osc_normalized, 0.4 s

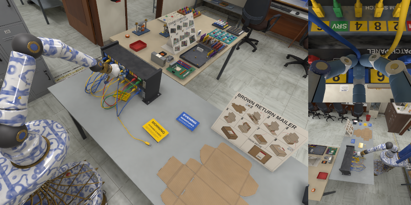R 719 114 187, 75 -1 -66, 34 86 38, 2, tips 0 -12 147, 10 3 146, -4 1 145. Base. Camera 167 -582 944, 52 38 -77, 67 -74 8

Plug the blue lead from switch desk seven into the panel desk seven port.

[-0.115, 0.004, 0.017, 0.000, 0.000, 0.000, 0.96, 0.000, -0.055, 0.016, 0.051, 0.012, 0.024, -0.040, 0.017, 0.018, 0.003, 0.000, -0.001]
